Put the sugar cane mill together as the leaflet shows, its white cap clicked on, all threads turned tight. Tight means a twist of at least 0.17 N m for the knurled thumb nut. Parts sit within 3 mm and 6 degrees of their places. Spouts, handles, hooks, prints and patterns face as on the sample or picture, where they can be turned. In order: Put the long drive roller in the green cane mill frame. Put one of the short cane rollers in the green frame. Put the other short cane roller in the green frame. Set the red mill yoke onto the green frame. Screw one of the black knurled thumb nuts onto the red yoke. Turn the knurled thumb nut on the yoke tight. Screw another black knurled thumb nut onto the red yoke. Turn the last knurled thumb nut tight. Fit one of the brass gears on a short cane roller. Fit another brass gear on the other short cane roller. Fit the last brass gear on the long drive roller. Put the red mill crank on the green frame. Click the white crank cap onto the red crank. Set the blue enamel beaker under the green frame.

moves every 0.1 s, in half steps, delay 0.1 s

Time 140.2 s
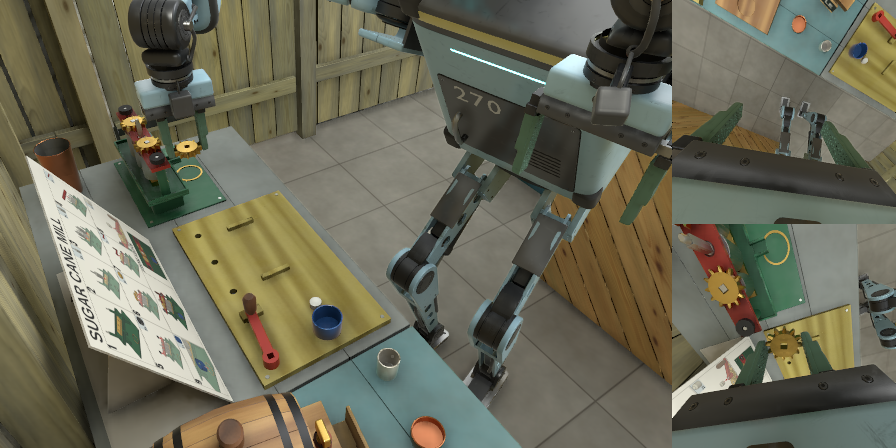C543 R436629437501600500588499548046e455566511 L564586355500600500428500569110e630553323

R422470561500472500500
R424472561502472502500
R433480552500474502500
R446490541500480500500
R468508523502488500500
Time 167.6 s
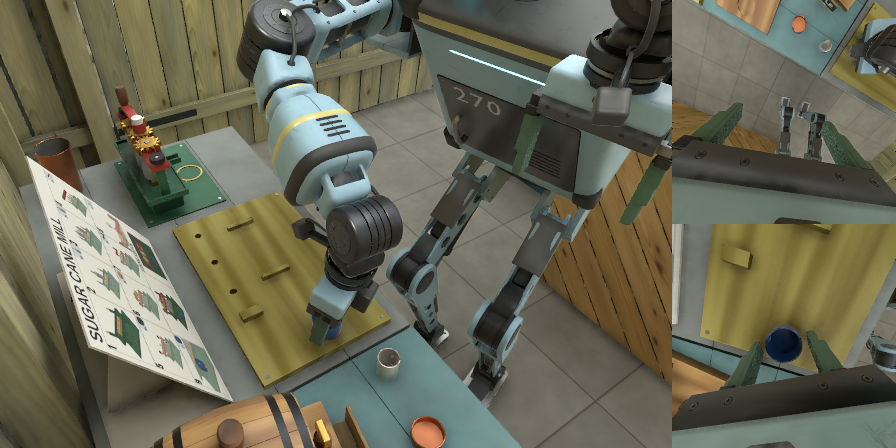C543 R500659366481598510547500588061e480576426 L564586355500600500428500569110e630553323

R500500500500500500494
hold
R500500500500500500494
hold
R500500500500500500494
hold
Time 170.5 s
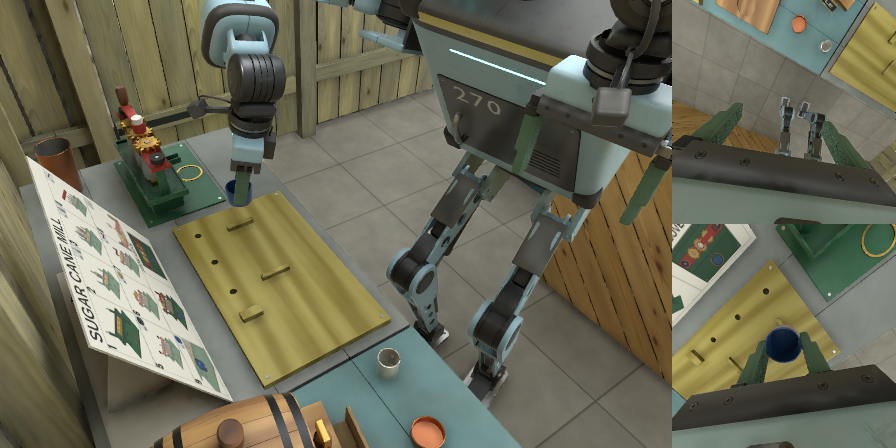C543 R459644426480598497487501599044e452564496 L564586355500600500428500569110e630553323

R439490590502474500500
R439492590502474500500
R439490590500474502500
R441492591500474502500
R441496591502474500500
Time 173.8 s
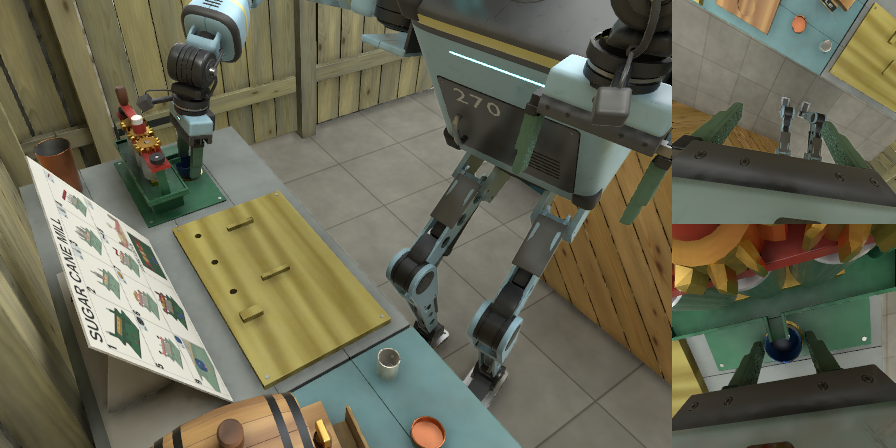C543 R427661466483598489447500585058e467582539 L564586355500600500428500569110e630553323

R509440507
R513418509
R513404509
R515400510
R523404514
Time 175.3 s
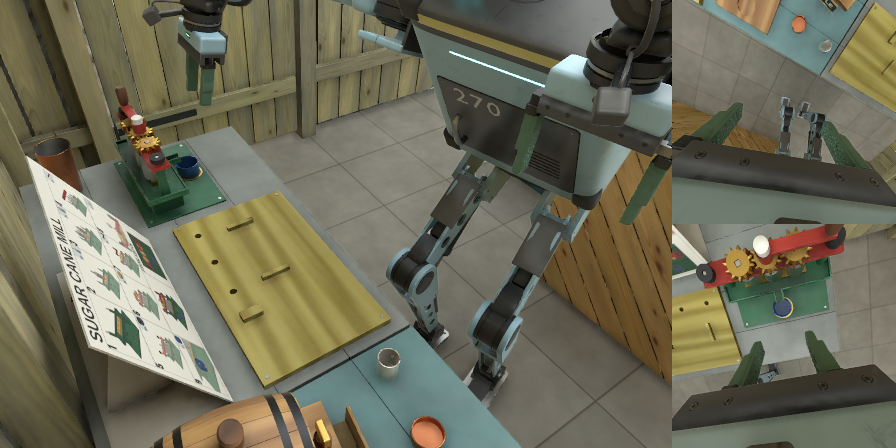C543 R437623472483598489447500585058e475583548 L564586355500600500428500569110e630553323

hold
hold
hold
hold
hold
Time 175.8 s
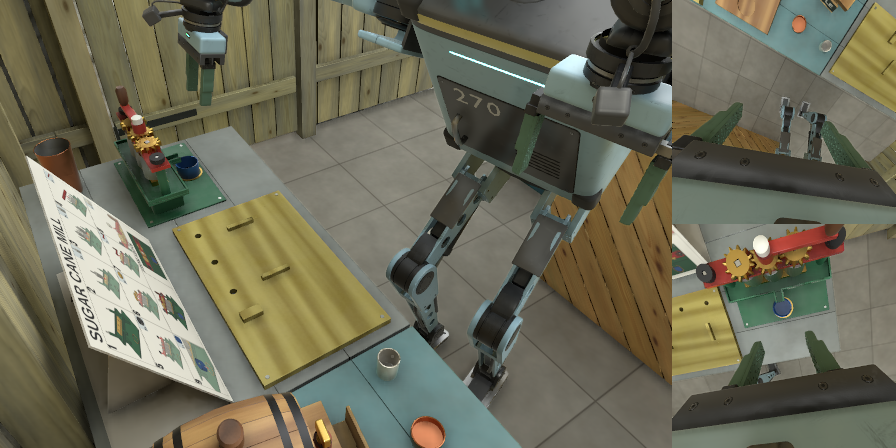C543 R437623472483598489447500585058e475583548 L564586355500600500428500569110e630553323

done
